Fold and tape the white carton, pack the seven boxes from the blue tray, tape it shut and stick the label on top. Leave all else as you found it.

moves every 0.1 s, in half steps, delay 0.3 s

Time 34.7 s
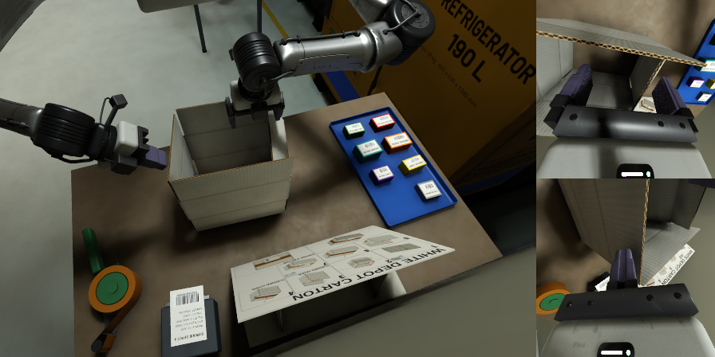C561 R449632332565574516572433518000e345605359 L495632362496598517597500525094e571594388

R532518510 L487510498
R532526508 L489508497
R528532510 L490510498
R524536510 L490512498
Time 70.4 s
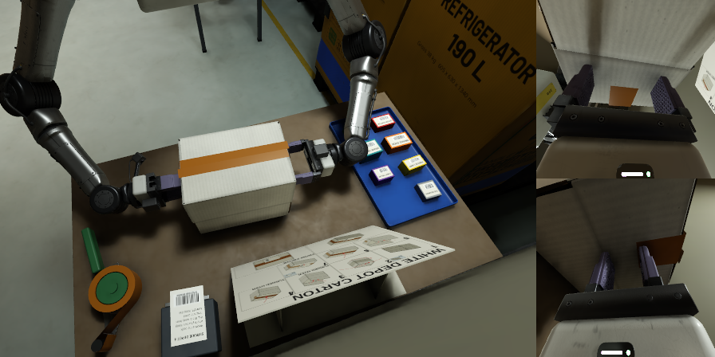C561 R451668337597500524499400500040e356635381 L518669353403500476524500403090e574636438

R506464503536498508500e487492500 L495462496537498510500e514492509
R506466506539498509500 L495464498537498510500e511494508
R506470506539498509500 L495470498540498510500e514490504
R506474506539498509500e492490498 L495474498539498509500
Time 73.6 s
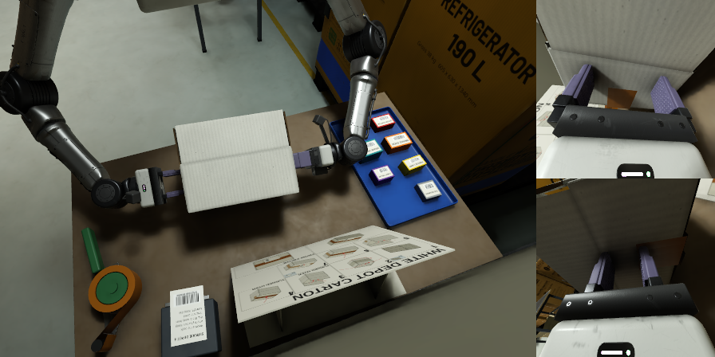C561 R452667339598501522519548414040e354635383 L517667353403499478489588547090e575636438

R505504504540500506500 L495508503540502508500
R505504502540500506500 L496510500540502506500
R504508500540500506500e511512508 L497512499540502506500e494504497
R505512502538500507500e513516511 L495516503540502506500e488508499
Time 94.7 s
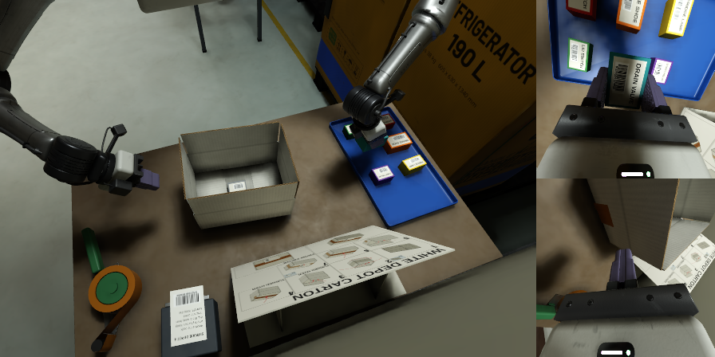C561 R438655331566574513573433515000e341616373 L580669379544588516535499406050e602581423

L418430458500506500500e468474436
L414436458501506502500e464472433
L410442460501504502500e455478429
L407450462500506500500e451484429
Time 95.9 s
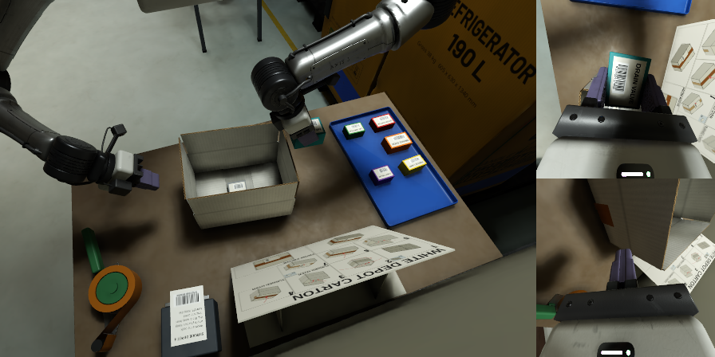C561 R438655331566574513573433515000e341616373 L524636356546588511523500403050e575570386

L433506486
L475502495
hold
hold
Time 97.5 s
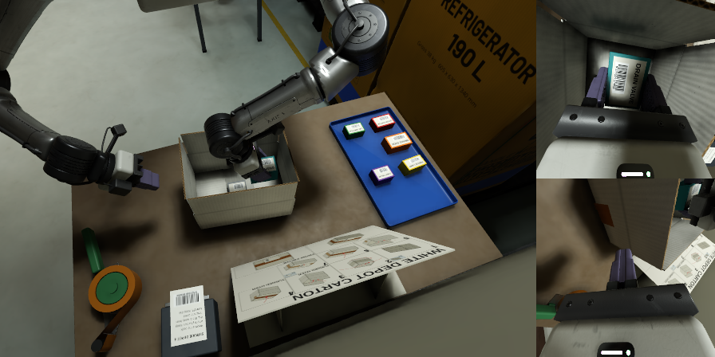C561 R438655331566574513573433515000e341616373 L501668348546588510520500402050e547588372

L500572500
L500546500498500501514
L502522499
hold
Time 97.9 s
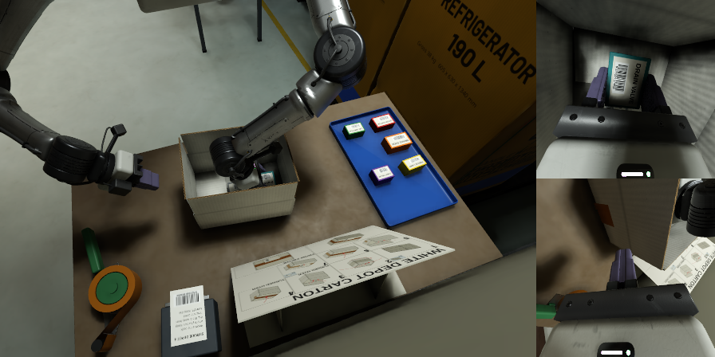C561 R438655331566574513573433515000e341616373 L501687348546588510520500402050e541600374

hold
hold
hold
hold
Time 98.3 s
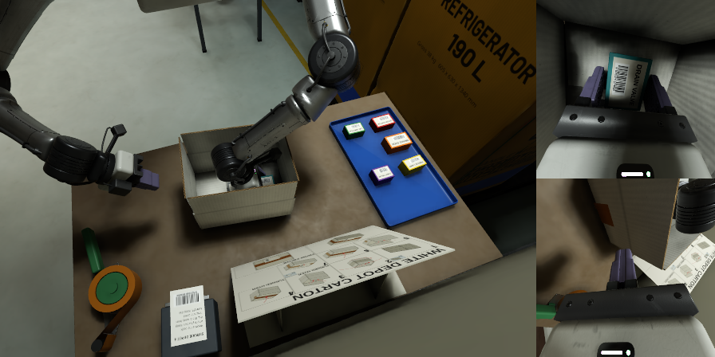C561 R438655331566574513573433515000e341616373 L501692348546588510520500402064e539604376

hold
L500456500
L500410500e529440482
L501386497e533424480
L500388500e528428485
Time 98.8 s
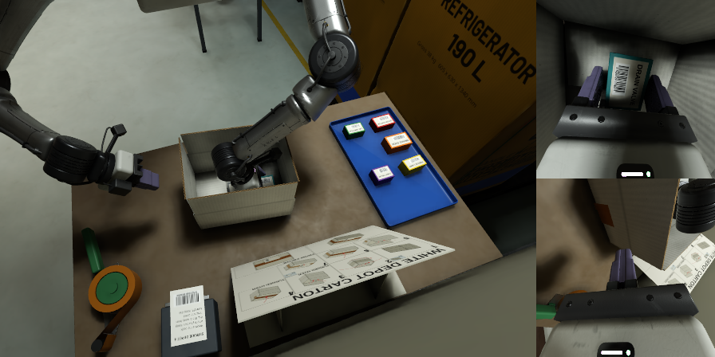C561 R437655331566574513573433515000e341616373 L501691348546588510520500402064e539604376

L498388501
L500390500
L502388499
L504390503
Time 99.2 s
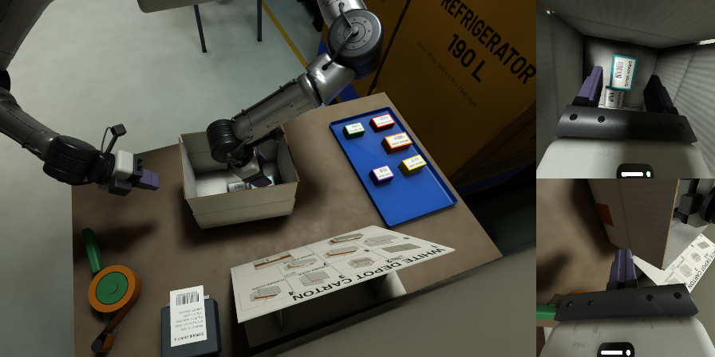C561 R438655331566574513573433515000e341616373 L501671348546588509520499402064e545591372

L519396510e531430504
L538406520
L565436536500500504500
L584470546500498509500
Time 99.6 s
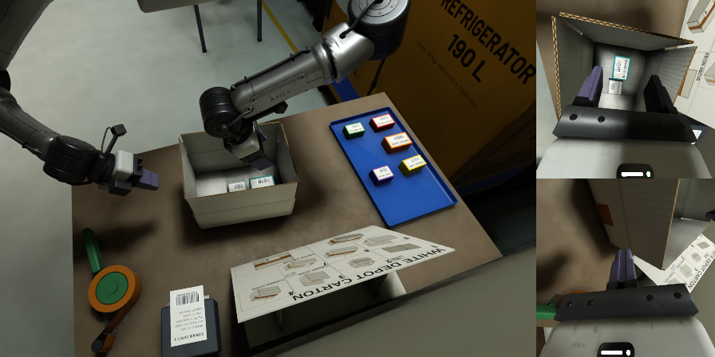C561 R438655331566574513573433515000e341616373 L501648348546588509520499402064e551577372

L594500552498496510500
L594514552497496511511
L592522553498496513500
L592524553498496513500e591504590
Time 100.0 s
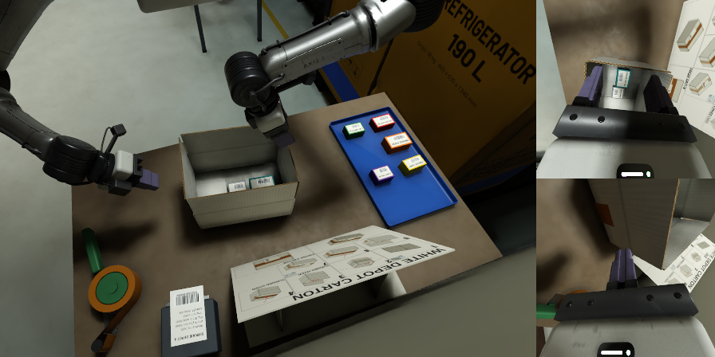C561 R438655331566574513573433515000e341616373 L515634356542590509521500402064e566567378

L593526555498496513500e587502599
L590526554498496513500e578504603
L588530555498496513500e569508608
L588532555497496511500
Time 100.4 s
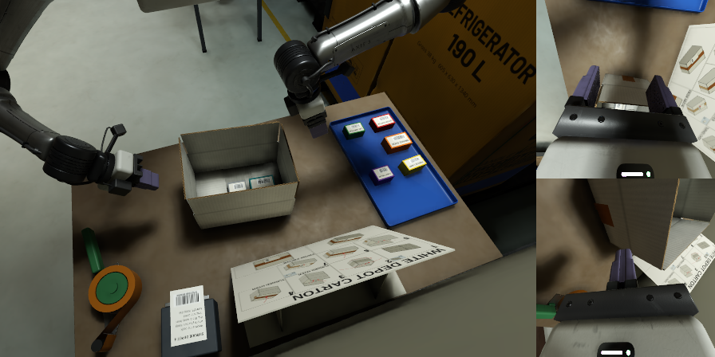C561 R438655331566574513573433515000e341616373 L535639367533594507524499403075e586568396

L587534556497498511500
L585534557495498512500
L585534557496496514500
L588534557498496513500
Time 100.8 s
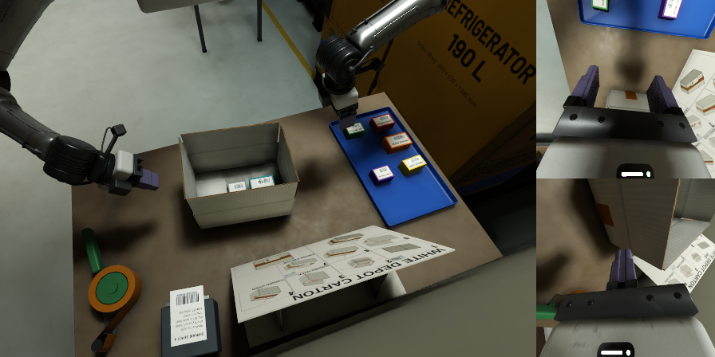C561 R438655331566574513573433515000e341616373 L553645379525597506526499404075e601570419

L587534556498496513500
L585536557497496511500
L585534557497496511500
L585534557495496512500
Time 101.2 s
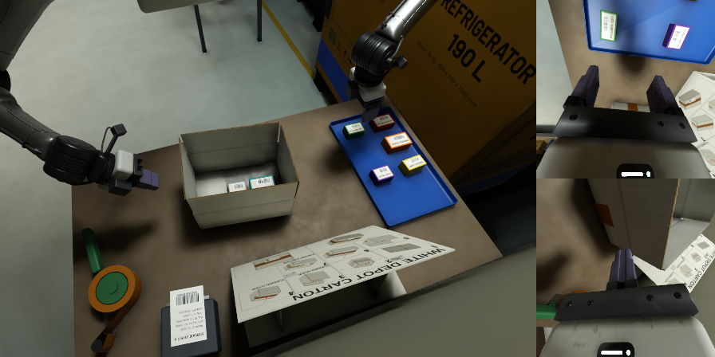C561 R438655331566574513573433515000e341616373 L571652391515599504528499404075e609571445

L586536554496496514500
L583542553498498513500
L574556549497498511500
L560572540497496511500
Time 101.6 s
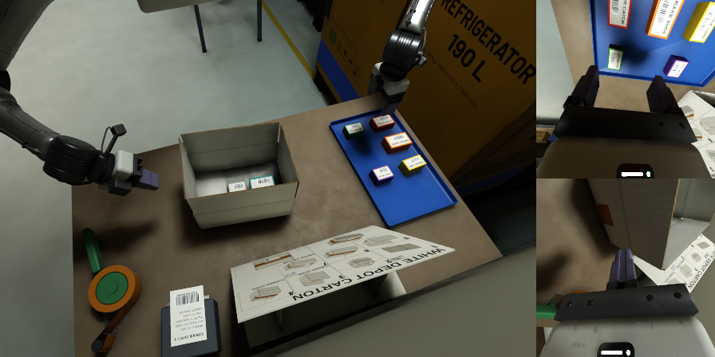C561 R438655331566574513573433515000e341616373 L589660403506600501531499405075e609572466

L541590526498496508500
L523594513
L507562505
L501524502
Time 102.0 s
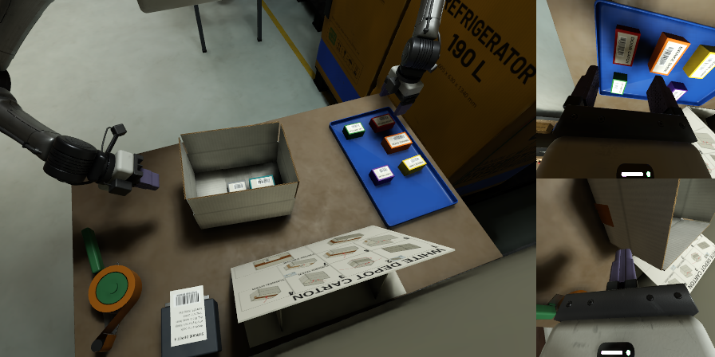C561 R438655331566574513573433515000e341616373 L603673413497600500533500406075e608572475

hold
hold
hold
hold
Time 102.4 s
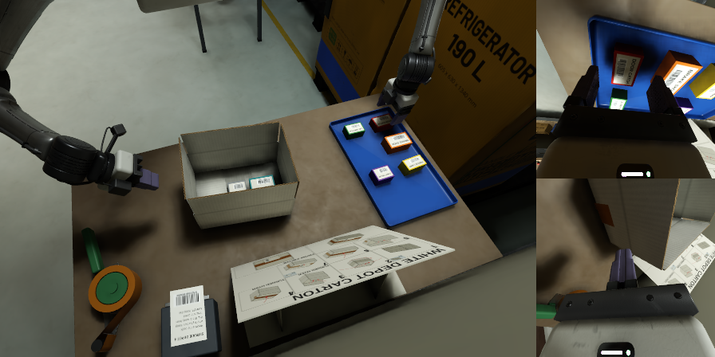C561 R437655331566574513573433515000e341616373 L605684414497600499534500406075e609576468

L500532500
L502562499
L499564498
L499542498
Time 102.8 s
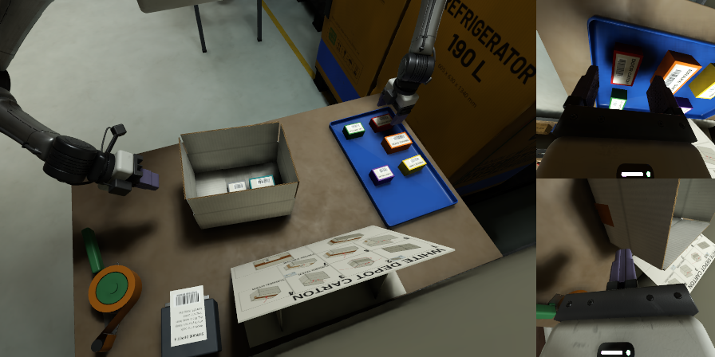C561 R438655331566574513573433515000e341616373 L605684414497600499534500406075e609576468

L501520502
hold
hold
L500500500500502500460
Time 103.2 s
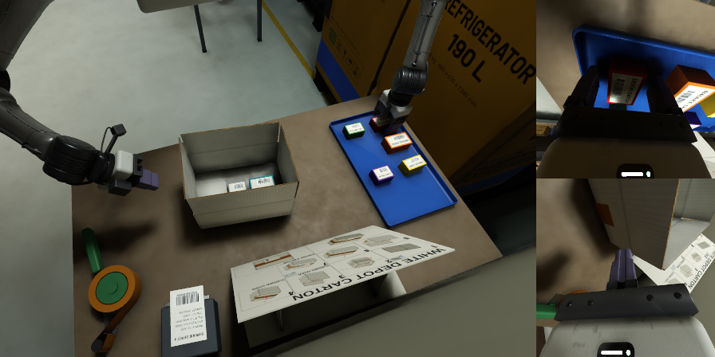C561 R437655331566574513573433515000e341616373 L605695413497600499534500406075e608582461

L500500500500502500460
L500500500500500500460
hold
hold
L500500500500500500466
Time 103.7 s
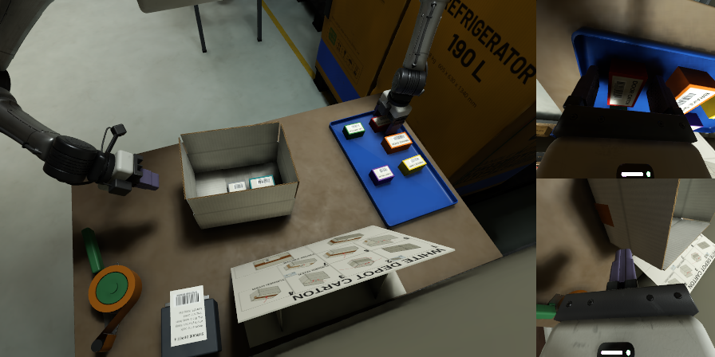C561 R438655331566574513573433515000e341616373 L605696414497600499533500406075e608582461

hold
hold
hold
hold
